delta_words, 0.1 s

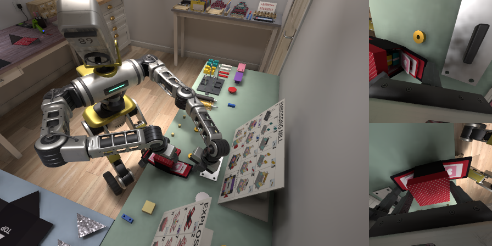R -62 694 465, 14 95 28, -90 0 44, 86. L 65 752 440, -34 93 14, 84 37 -40, 0. Base. Camera 774, 2 72 69, 100 -2 0

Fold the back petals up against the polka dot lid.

R right 0 close 2 L left 4 up 12 away 3 tipnear 5 ccw 1 tipleft 3 open 1 B500500500
